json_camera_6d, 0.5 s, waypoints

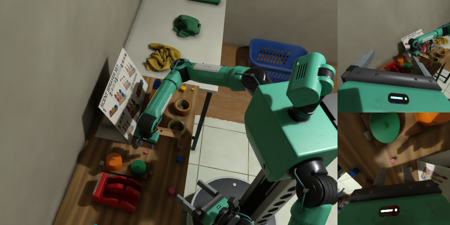R -111 159 1562, -8 54 84, -94 -32 12, 46. L 72 259 1051, -72 -51 47, 64 -24 73, 110. Camera 1426, 9 -60 -79
{"right": {"position": [-0.111, 0.159, 1.562], "rotation": [-0.333, 0.778, -0.533, -0.940, -0.320, 0.119], "gripper": 0.046}, "left": {"position": [0.072, 0.259, 1.051], "rotation": [0.260, -0.829, -0.495, 0.638, -0.237, 0.732], "gripper": 0.110}}

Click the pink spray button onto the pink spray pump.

{"right": {"position": [-0.114, 0.181, 1.589], "rotation": [-0.235, 0.810, -0.537, -0.969, -0.239, 0.063], "gripper": 0.046}, "left": {"position": [0.072, 0.259, 1.051], "rotation": [0.260, -0.829, -0.495, 0.639, -0.236, 0.732], "gripper": 0.110}}
